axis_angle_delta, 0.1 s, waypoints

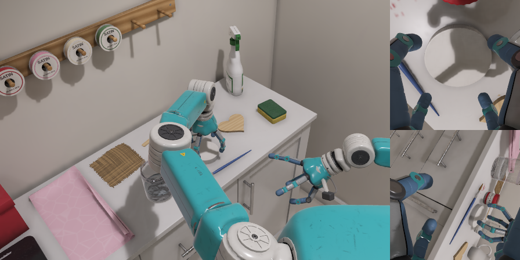R 404 153 78, -5 79 -61, 68 48 55, 120, tips 0 -41 123, 93 0 111, 0 92 112, -43 0 123. L 600 386 49, 0 0 -100, 39 92 0, 95, tips 0 54 123, 55 0 123, 0 -54 123, -54 0 123. Camera -257 293 895, 73 11 -67, 7 -99 -8

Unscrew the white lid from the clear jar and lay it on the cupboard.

right position: 0.0 0.0 0.1; rotation: 0.01 -0.93 -0.36 0.6; gripper: 12.1; thumb: 0.0 0.0 0.1; index: -0.1 0.0 0.0; middle: 0.0 0.0 0.0; ring: 0.0 0.0 0.0
left position: -1.1 -1.4 0.9; rotation: 0.00 -0.01 -1.00 22.3; gripper: 6.9; thumb: 0.0 -1.0 0.0; index: -1.6 0.0 0.0; middle: 0.0 1.7 0.0; ring: 1.7 0.0 0.0
